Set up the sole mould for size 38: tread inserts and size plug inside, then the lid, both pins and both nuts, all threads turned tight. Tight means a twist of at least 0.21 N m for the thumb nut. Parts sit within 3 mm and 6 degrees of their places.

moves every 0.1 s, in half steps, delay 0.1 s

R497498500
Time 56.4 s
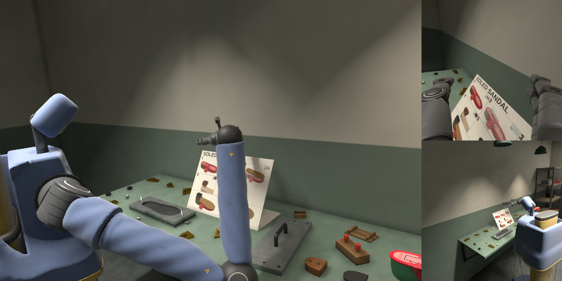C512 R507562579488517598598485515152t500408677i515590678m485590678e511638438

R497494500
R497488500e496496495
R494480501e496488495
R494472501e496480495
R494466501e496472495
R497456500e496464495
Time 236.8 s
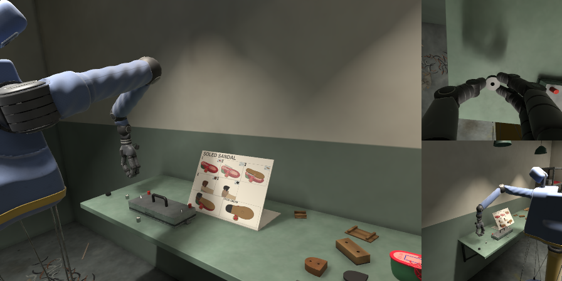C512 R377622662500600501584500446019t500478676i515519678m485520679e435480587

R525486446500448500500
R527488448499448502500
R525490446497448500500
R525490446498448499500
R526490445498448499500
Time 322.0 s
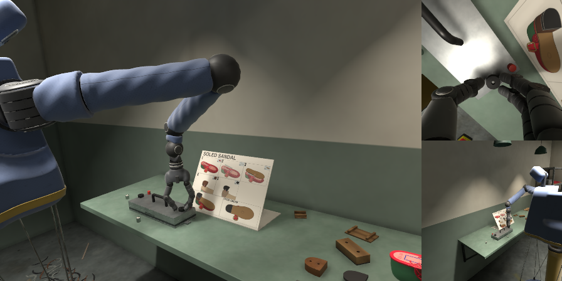C512 R458636566500600500598500522029t500474677i515525678m485525678e511494490

hold
R497496500
hold
Rt500505500i500495500m500494500
R497498500500502500500
R497498500500504500500t500505500i500495500m500498500
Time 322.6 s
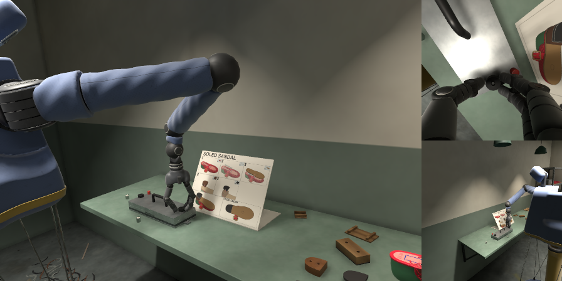C512 R458636566500600500596500530025t500476677i515523678m485523679e511494490

R497498500500504500500t500504498i500498499m500496498
R496498499500514500500t500514494i500491496m500488495
R497498500500536500500t500517492i500488495m500484494
R497498500500560500500t500516494m500485495
R497496500500582500500t500517494i500488496m500484495e503514490
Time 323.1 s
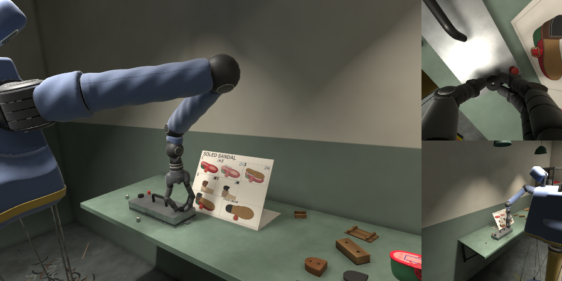C512 R458636566500600500599500512020t500478676i515520677m485522678e511496489

R497496500501596498500t500520492i500485495m500481494
R497498500501602498500t500523490i500483494m500479492
R497498500500602500500t500525488i500482493m500478491e503516490
R498498499500602500500t500524489i500483493
R498496499498602499500t500523490i500484494m500479492
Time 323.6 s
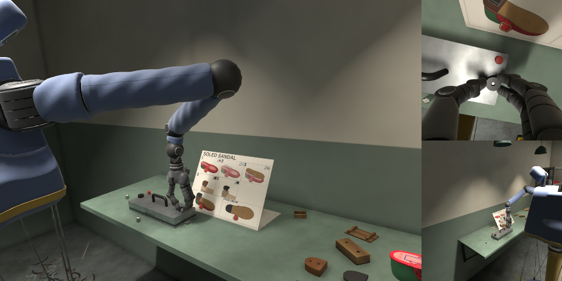C512 R459636566500600500573500432019t500479676i515520677m485522678e512499488

R497496498500602500500
R497498498500602500500e502520487
R497496498500602500500t500522490m500480492
R497496498498602499500
R497496498498602499500
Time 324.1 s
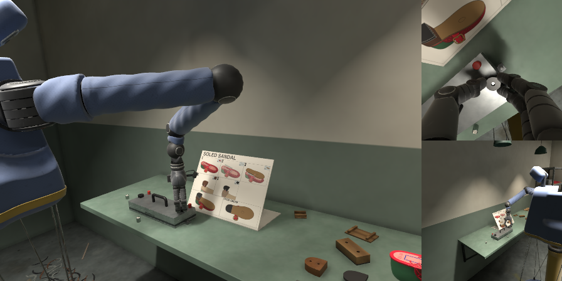C512 R459636566500600500491500400019t500479676i515519677m485522678e512504485

R496496499500602500500e500512493
R494496498501602498500
R494496498501602498500
R494496498500602500500
R496496499500602500500e500512493
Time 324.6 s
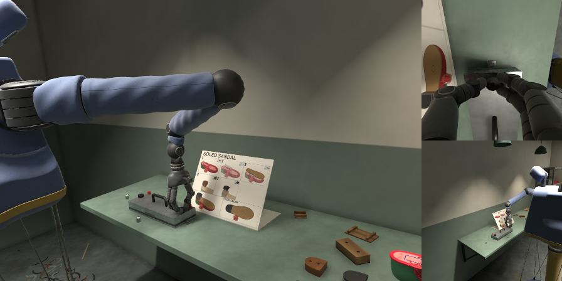C512 R460636566500600501415501447019t500478676i515519677m485521678e513508482

R496496499500602500500
R493496500500602500500e500510493
R494496498500602500500
R494496501500602500500
R494496501500602500500e502512491
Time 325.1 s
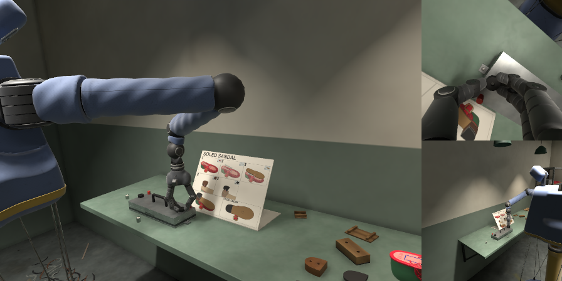C512 R460636565500600500406500535019t500478676i515519677m485521677e513511481

R494496501500602500500
R494496501500602500500
R494496501500602500500e499512494
R494496501500602500500
R494496501498602499500
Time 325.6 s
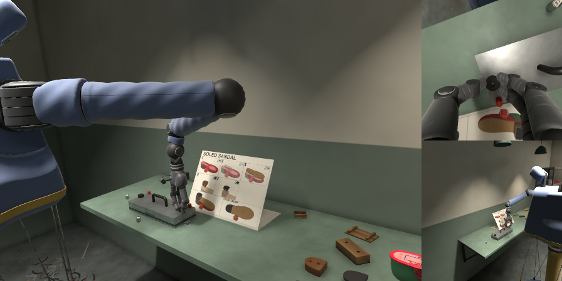C512 R459636565500600500470500595019t500478676i515519677m485521677e513513480

R494496501500600500500e499512494
R494496501501598498500
R494496501501592498500e500492500
R497496500500580500500e500476507
R497496500500556500500
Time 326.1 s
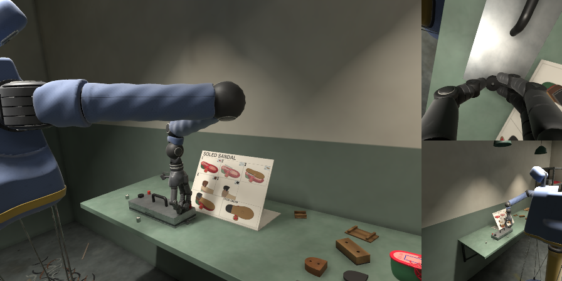C512 R459636565500600500553500585019t500479676i515519677m485521677e513513481

R497494500500528500500
Rt500521491i500487495m500482494
Rt500516494i500491497m500486496
hold
Rt500508497i500495498m500493498
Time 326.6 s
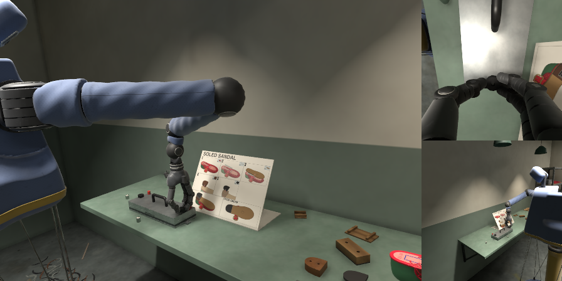C512 R459636565500600500568500573020t500478676i515519677m485522678e513512481

R497494500500496500500t500501500i500499500m500499500
R497490500500482500500t500499500i500501500m500501500
R498484499500458500500t500498500i500502500m500502500
R498484499500434500500t500499499m500501499
R498488499500414500500m500501499e500482500
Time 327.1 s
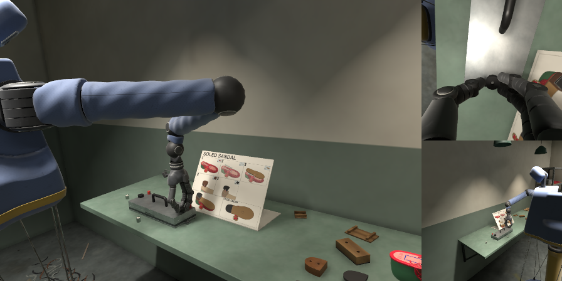C512 R459634566500600500545500589025t500475676i515522678m485524678e513511481

R497492498500404500500i500502500
R498494499500400500500t500499500m500501500
R498498499500400500500i500502500
R500498500500400500500t500499501e500486503
R500496500500400500500t500499501i500502501
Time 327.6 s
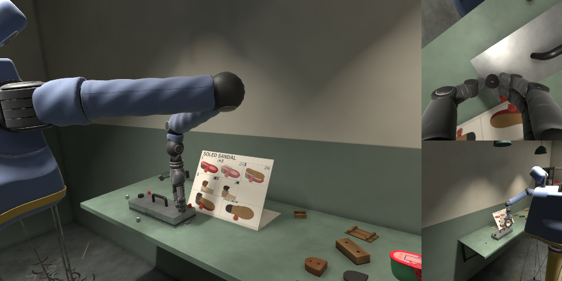C512 R459634565500600500460500592027t500475676i515524678m485524678e513507482

R499496502500400500500
R497498500500400500500i500501500e499490504
R499496502500402500500
R499496502500400500500
R497500500500400500500e498490506
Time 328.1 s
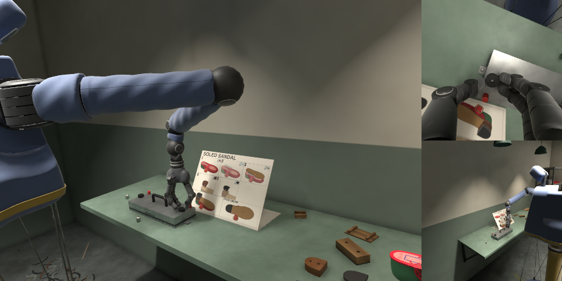C512 R459634566500600500403500526028t500474677i515525678m485524678e513504483

R496496502500400500500
R496496502500400500500
R497496500500400500500e500490500
R497498500500400500500
R496496502500400500500e499484504
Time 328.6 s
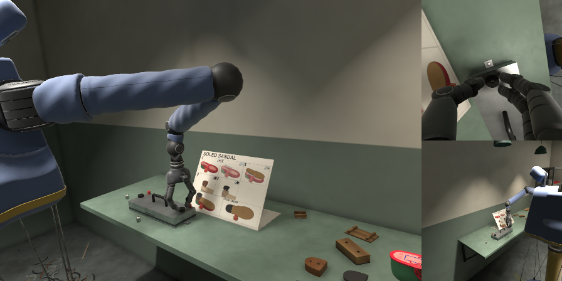C512 R459634566500600500420500440028t500474677i515525678m485524678e512500485

R494496501500400500500
R496496502500400500500e498488506
R496498499500400500500
R496498499500402500500e498486506
R496498499500402500500
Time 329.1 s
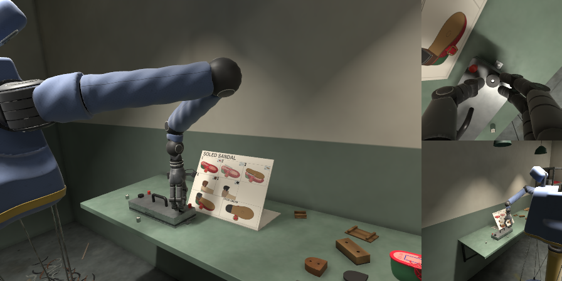C512 R459634566500600500496500400028t500474677i515525678m485524678e512497488

R496496499500400500500
R496498499499400502500e500486500
R496498499499400502500
R496500499500400500500e497486508
R496502499502404501500
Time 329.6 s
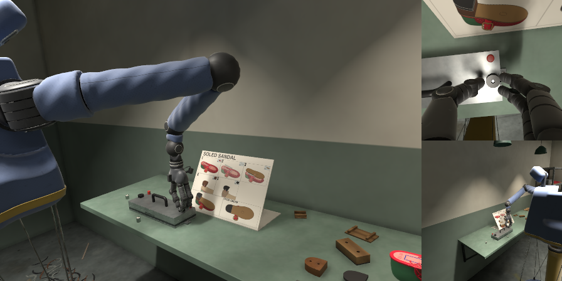C512 R458634566500600500576500435028t500474677i515525678m485524678e511492490

R497508498500416500500e506524485
R497510498500432500500e506534485
R497506498500462500500
R497500500500486500500
hold
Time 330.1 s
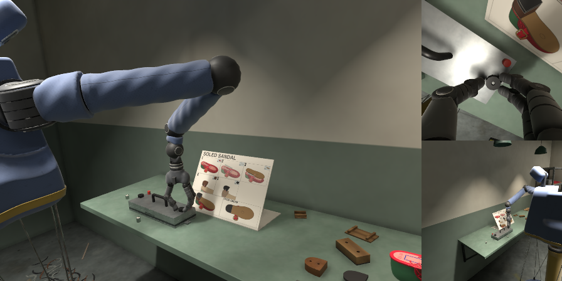C512 R458636566500600500598500478028t500474677i515525678m485524678e511496489

hold
R498498499500502500500t500505500i500496500m500496500
R498498499500504500500
R498498499500504500500t500505500i500496500
R497496500500508500500t500501500i500500501m500501500
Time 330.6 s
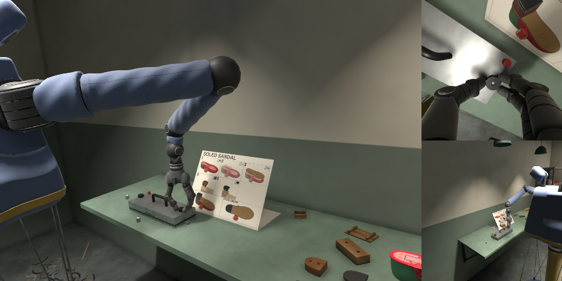C512 R458636566500600500597500477022t500477677i515522678m485522678e511496489

R497498500500528500500t500510496i500493498m500493498
R497498500500550500500t500520492i500486495m500486495
R497498500501574498500t500523489i500482493m500482493
R497496500501592498500t500521491i500484494m500484494e502516491
R498496499498600499500i500484494
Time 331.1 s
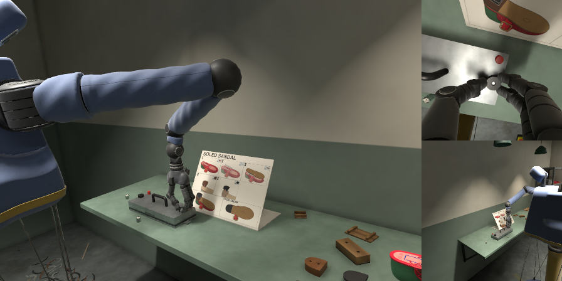C512 R458636566500600500574500432018t500480676i515521678m485520677e512499488

R498496499498602499500m500485495e502514494
R498496499500604500500t500519492
R498496499501604498500i500485495e502518487
R498496496500602500500
R497496498500602500500
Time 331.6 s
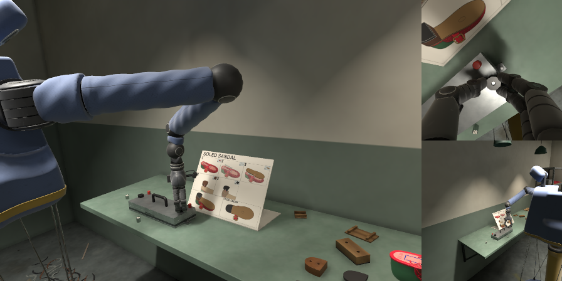C512 R459636567500600500491500400018t500480676i515521678m485520677e512503486

R497496498500602500500t500519492i500486495m500487495e502512491
R497496498498602499500t500519492
R495496496498602499500t500518493i500487495m500488496
R495496496500600500500e503514490
R495496496500590500500
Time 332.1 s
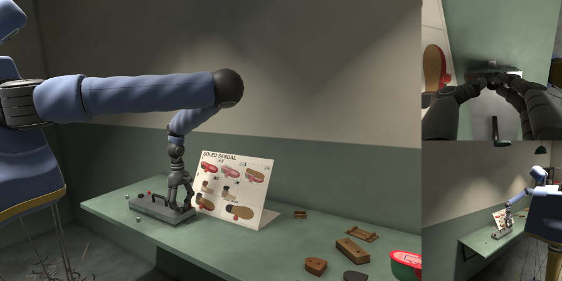C512 R460636566500600500416500446018t500479676i515520678m485520677e513506484

R494496498500572500500
R494496498500542500500
hold
Rt500517493i500488496m500489496
Ri500489496
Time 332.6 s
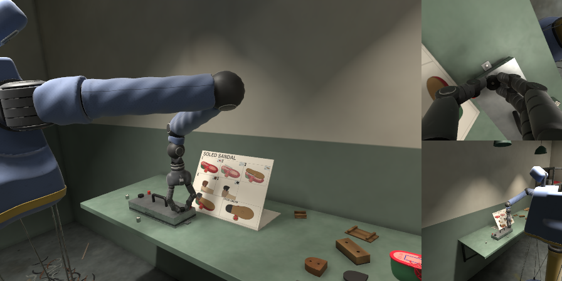C512 R460636566500600500402500478019t500479676i515520678m485520677e513508483

Rt500513495i500491497m500492497
Rt500505498i500497499m500497499
R494496501500496500500t500499500i500501500m500501500
R493498502t500498500i500502500m500502500
R492502504500500500500t500498500i500504500m500504500
R492502504t500497500i500504500m500504500
Ri500504500
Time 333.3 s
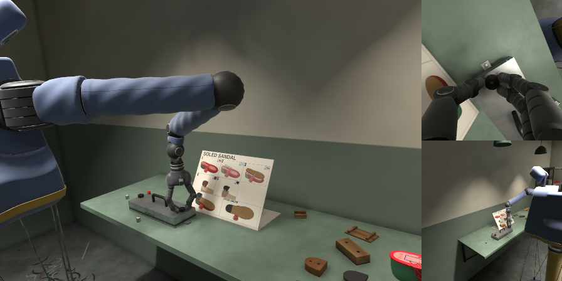C512 R459637566500600500402500478026t500475677i515524678m485523677e513508483

Rt500498500i500501500
hold
Rt500499500i500496500m500497500
R499496502
R498494503i500496500m500496500
R496494502500500500500i500496500m500496500
R497496500500502500500i500501500
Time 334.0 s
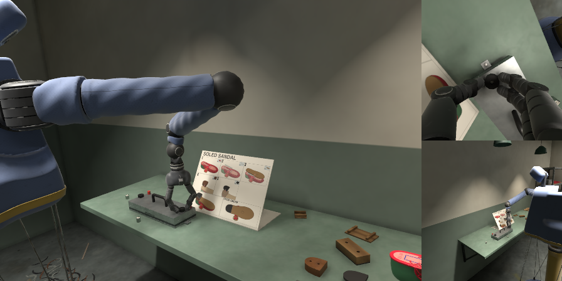C512 R459636567500600500402500478026t500473676i515522678m485521677e513508484

R497496500500504500500i500501500m500496501
R497496500500506500500m500496501
R498496499500518500500m500496500
R498498499498532499500m500494500
R498498499498554499500m500494500
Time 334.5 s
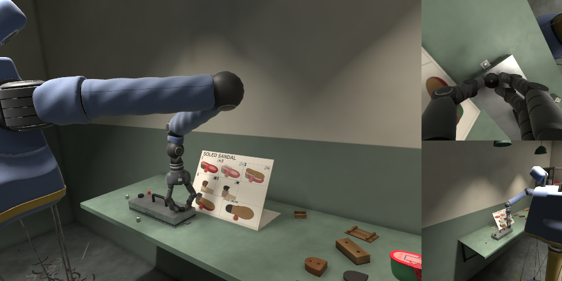C512 R459636567500600500401500488024t500473676i515523678m485516678e513508484

R500498500500572500500t500510497i500492498m500492497e500506493
R501498498500580500500t500519493i500485495m500486493
R500498497500582500500t500528488i500478491m500479489
R496496495501582498500e500514490
R496496495500582497500t500526488i500478491m500482492
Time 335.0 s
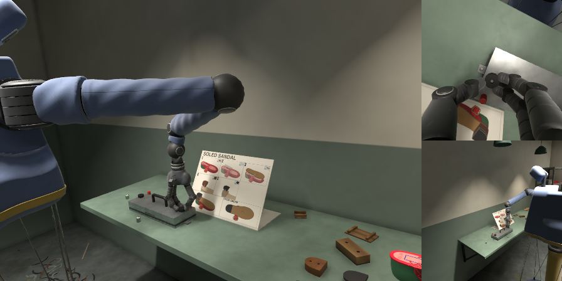C512 R460636567500600500414500551016t500477675i515520677m485511677e513511482

R495496496498582499500
R495496496500580500500e501510488
R494496495500568500500m500484493
R494496495500552500500
R492496497500530500500
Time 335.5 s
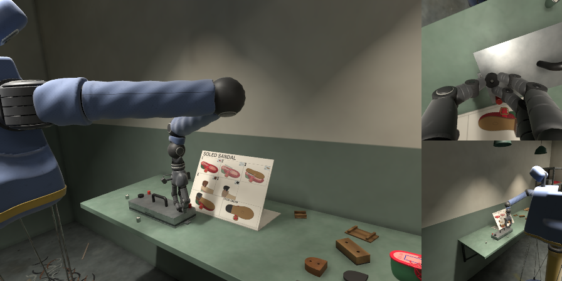C512 R460636566500600500464500593016t500477675i515520677m485510677e513513481

hold
hold
hold
R493496500500520500500
R491496498500540500500e501502496
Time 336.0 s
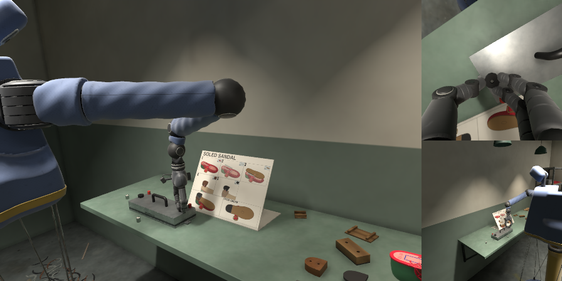C512 R460636566500600500473500596016t500477675i515520677m485511677e513513480

R492496497500548500500
R491496498498546499500
R493496500498530499500
R493496500500514500500
hold
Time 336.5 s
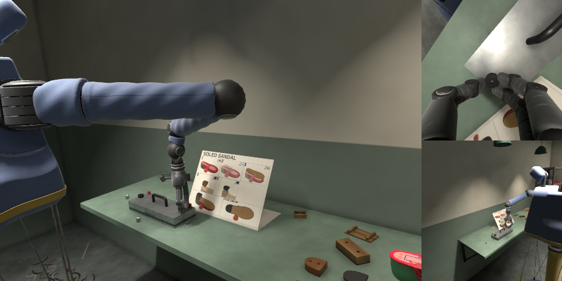C512 R460636566500600500505500600017t500477675i515520677m485511677e513514480

hold
R492494501t500520492i500483494m500487494
Rt500507498i500494499m500495499
Rt500499500i500501500m500501500
R493494500t500498500i500502500m500502500
Rt500497499i500503499m500503499
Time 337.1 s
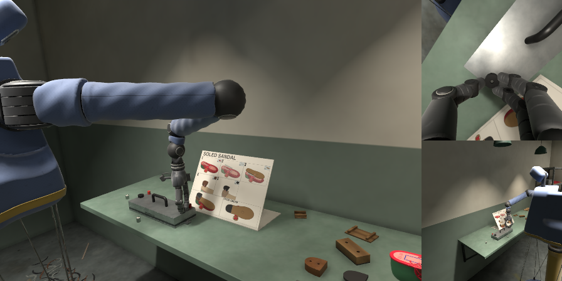C512 R460636566500600500506500600020t500474676i515521678m485513678e513514480

R494496501i500503499
hold
R496492499t500501500i500501500m500501500
R496474499t500503500e502470497
R496448499e503440500
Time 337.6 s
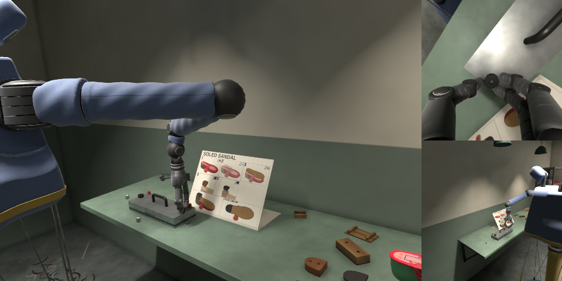C512 R460635566500600500507500600025t500473675i515524677m485517678e513512480

R492420494m500500499
R485406486t500499501i500501501m500508500e502446477
R476408472m500509501e500456473
R468418463t500498501i500501501m500508501e499452474
R466432462e497440480
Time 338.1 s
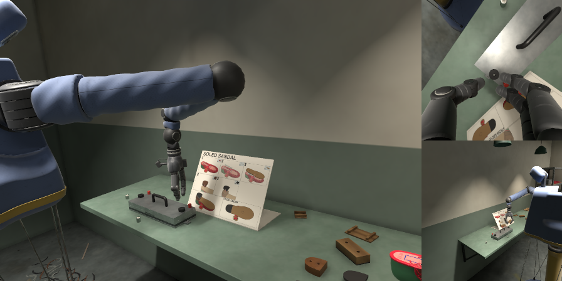C512 R456615562500600501507499600028t500474676i515525678m485523678e513497476

R468444466i500501500e494428485
R472456474e492432491
R478468479e495456486
R488480489
R494492495
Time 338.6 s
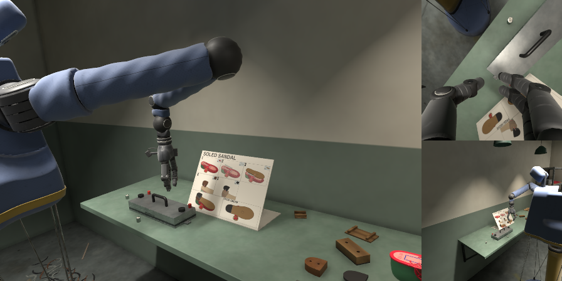C512 R450604554501600501507499600030t500473676i515526678m485526678e512483474

hold
hold
hold
hold
hold
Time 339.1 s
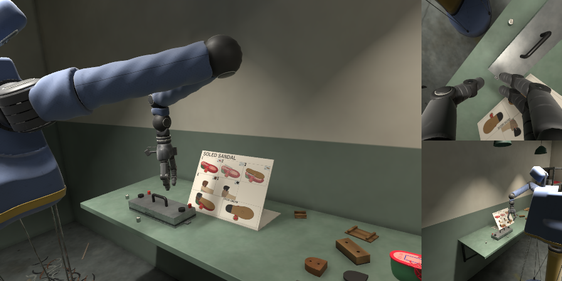C512 R450603554500600500507500600030t500473676i515526678m485526678e512483474

hold
hold
hold
hold
hold
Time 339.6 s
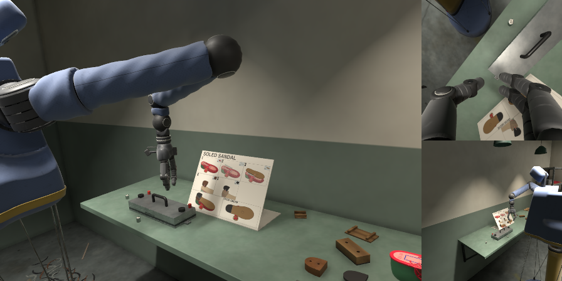C512 R450603554500600500507500600030t500473676i515526678m485526678e512483474

done
